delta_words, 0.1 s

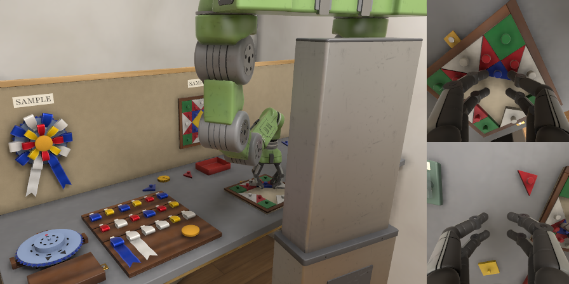R 374 508 1352, 0 100 0, -62 0 -79, 32, tips 18 -24 146, 18 24 146, -18 24 146, -18 -24 146. L 210 564 1213, -1 100 0, 100 1 5, 31, tips 18 24 147, 18 -24 147, -18 -22 146, -18 23 147. Base. Camera 1452, 0 31 95, 100 0 0

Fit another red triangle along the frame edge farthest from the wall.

R close 1t500500500i500500500m500500500r500500500 L up 1 open 1t500500500i500500500m500498500r500500500 B500500500
